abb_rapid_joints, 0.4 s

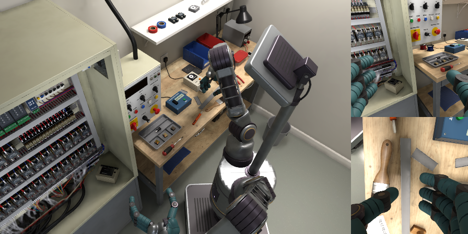R joints -22 25 -121 125 -138 -53 98, 136 -681 283, 14 -5 -99, 77 -62 14, 47, tips 0 -40 231, 37 35 234, 0 35 234, -37 35 234. L joints 21 23 -19 121 68 86 -71, 572 202 400, 35 -93 -8, -93 -34 -12, 168, tips 0 102 233, 37 -93 235, 0 -93 235, -37 -93 235. Torso joints 21. Camera 514 712 1666, -5 -63 -77, -100 4 3
T_ROB_R: MoveAbsJ [-22.0,25.3,-121.1,124.6,-138.2,-53.1,98.3], vmax, fine, tool0;
T_ROB_R: g_MoveTo 46.9;
T_ROB_R: Set_thumb [0.0,-40.2,231.2];
T_ROB_R: Set_index [36.8,35.0,234.1];
T_ROB_R: Set_middle [0.0,35.1,234.2];
T_ROB_R: Set_ring [-36.8,34.9,234.3];
T_ROB_L: MoveAbsJ [21.0,23.4,-18.8,120.5,68.3,86.1,-71.0], vmax, fine, tool0;
T_ROB_L: g_MoveTo 167.5;
T_ROB_L: Set_thumb [0.0,102.3,232.5];
T_ROB_L: Set_index [36.8,-93.5,234.8];
T_ROB_L: Set_middle [0.0,-93.5,234.8];
T_ROB_L: Set_ring [-36.8,-93.5,234.8];
Set_torso [21.2];

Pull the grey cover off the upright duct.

T_ROB_R: MoveAbsJ [-27.5,28.9,-122.3,127.1,-139.0,-63.4,100.7], vmax, fine, tool0;
T_ROB_R: g_MoveTo 48.1;
T_ROB_R: Set_thumb [0.0,-39.7,232.2];
T_ROB_R: Set_index [36.9,37.0,234.5];
T_ROB_R: Set_middle [0.0,37.2,234.2];
T_ROB_R: Set_ring [-36.9,37.0,234.5];
T_ROB_L: g_MoveTo 137.8;
T_ROB_L: Set_thumb [0.0,88.5,231.7];
T_ROB_L: Set_index [36.9,-75.5,234.8];
T_ROB_L: Set_middle [0.0,-75.5,234.8];
T_ROB_L: Set_ring [-36.9,-75.5,234.8];
